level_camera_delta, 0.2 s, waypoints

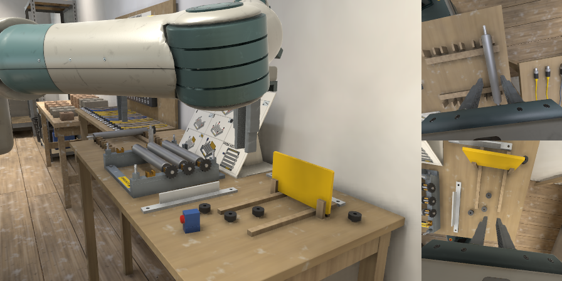R 75 180 689, 0 100 0, 52 0 -85, 26. L -406 274 1519, 0 100 -1, -50 1 87, 51. Base. Camera 375, 0 24 97, 100 -1 0

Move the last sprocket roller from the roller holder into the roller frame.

R500500500500500500500 L499517506501497500500 B500500500
